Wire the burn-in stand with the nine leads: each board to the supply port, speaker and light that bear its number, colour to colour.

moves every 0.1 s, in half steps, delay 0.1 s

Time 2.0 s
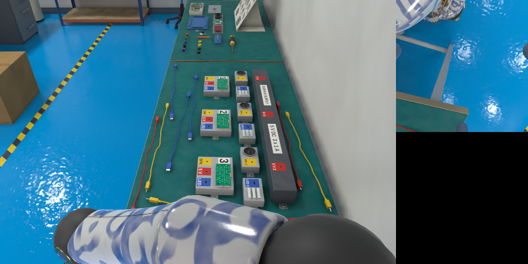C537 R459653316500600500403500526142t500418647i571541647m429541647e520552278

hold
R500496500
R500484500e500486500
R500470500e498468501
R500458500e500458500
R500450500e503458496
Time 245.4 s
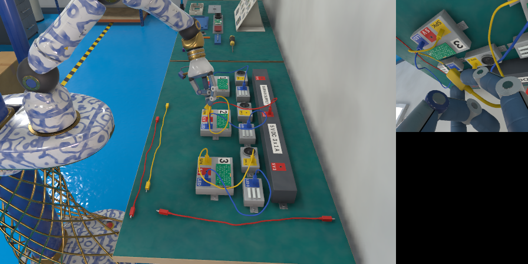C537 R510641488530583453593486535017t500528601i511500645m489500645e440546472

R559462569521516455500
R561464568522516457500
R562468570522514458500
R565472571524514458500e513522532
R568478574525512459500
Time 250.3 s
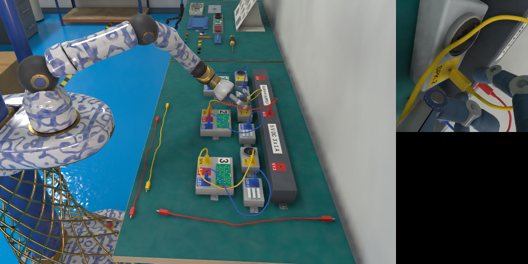C537 R545677530578557475555418483033t500528602i520511646m480511647e454587502

hold
hold
hold
Ri491495500m508496500
Ri486492496m515492495
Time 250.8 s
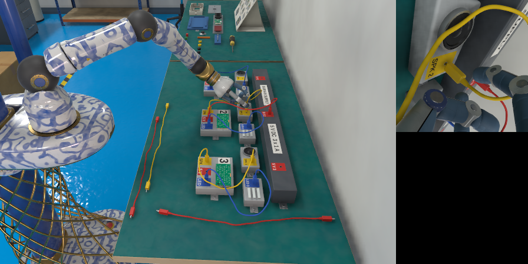C537 R544675530577559475556419483033t500528602i520511646m480511647e454584501

Ri485491495m516491494
Ri486492494m514492494
Ri487493494m510494495
Ri484492492m515492492
Ri484493491m517493490
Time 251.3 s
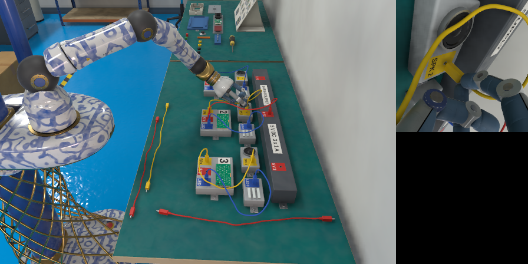C537 R544674530577558475556419483013t500528602i507503644m493503644e454584501

Rm519494489
Rt500500499m522495485
Rm523497485
Rm524498485
hold
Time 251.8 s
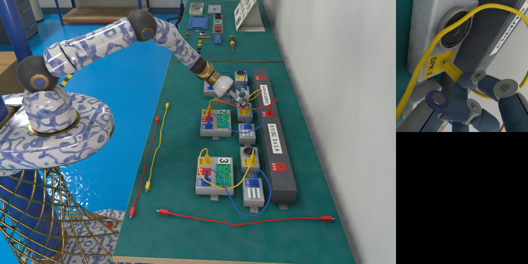C537 R544674530577558475556419483011t500528601i507501645m494501644e454584501

hold
hold
Rt500500501i494499496m495503501
Ri509506499m490505499
hold
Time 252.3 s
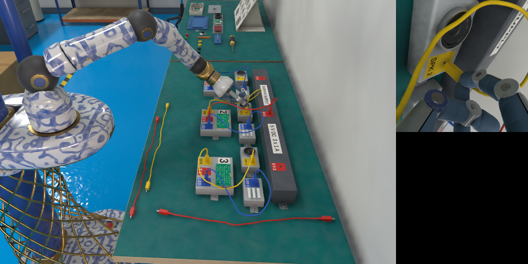C537 R544674530577558475556419483013t500528602i507502645m493503644e454584501

Ri511504499m490506499
Rt500500499i511506501m489507502
Ri506505502m493504503
Ri502504503m497502503
Rt500500501
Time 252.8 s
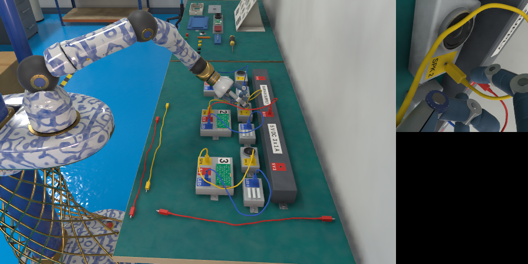C537 R544675530577559475556419483034t500528601i521510645m480511645e454584501

hold
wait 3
R502500499
hold
hold
hold
